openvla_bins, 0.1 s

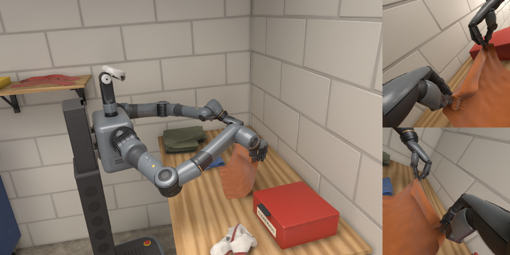R 297 137 1362, 14 80 58, 58 -54 61, 0, tips 17 37 122, 24 48 124, 6 45 124, -13 48 121. L 253 61 1587, 26 95 20, -90 16 41, 0, tips 17 -39 124, 24 -52 125, 6 -51 126, -13 -48 121. Base. Camera 844, -6 -93 -37

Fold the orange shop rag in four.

127 116 122 128 132 131 0 128 128 128 128 128 128 128 128 128 128 128 128 127 118 123 128 125 127 0 128 128 128 128 128 128 128 128 128 128 128 128 128 128 128
